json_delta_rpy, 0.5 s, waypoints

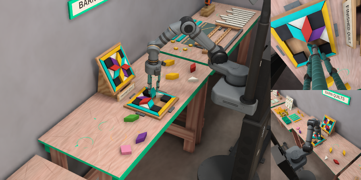R 531 195 72, 0 0 -100, 92 40 0, 44. Base. Camera -423 1917 1377, 44 -70 -55, -85 -53 0

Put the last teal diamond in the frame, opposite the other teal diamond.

{"arm": {"position": {"x": -0.7, "y": -0.2, "z": -11.5}, "rotation": {"roll": 0.4, "pitch": -0.3, "yaw": -0.3}, "grip": 0.30}, "base": {"forward": 0.0, "left": 0.3, "turn_left": 0.0}}
